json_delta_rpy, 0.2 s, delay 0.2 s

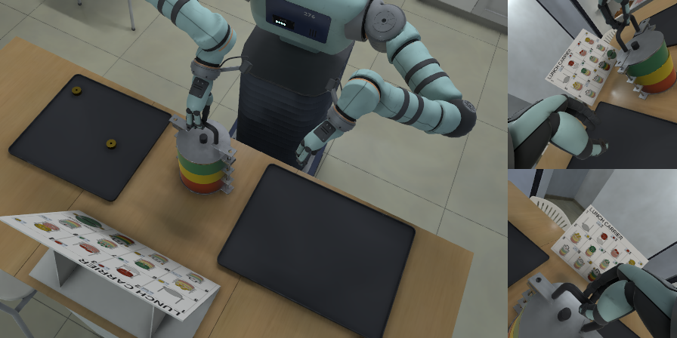R 571 -73 249, 0 8 -100, 100 -9 0, 7, tips 12 29 104, 19 49 105, 5 48 105. L 530 184 225, 1 0 -100, -89 45 -1, 22, tips 13 -22 105, 21 -56 105, 6 -57 106. Base. Camera 1118 222 1125, -48 -13 -87, -40 91 8

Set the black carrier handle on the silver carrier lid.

{"right": {"position": {"x": 0.1, "y": 0.2, "z": 5.4}, "grip": 0.00, "thumb": {"thumb_x": 0.3, "thumb_y": -0.9, "thumb_z": 0.5}}}
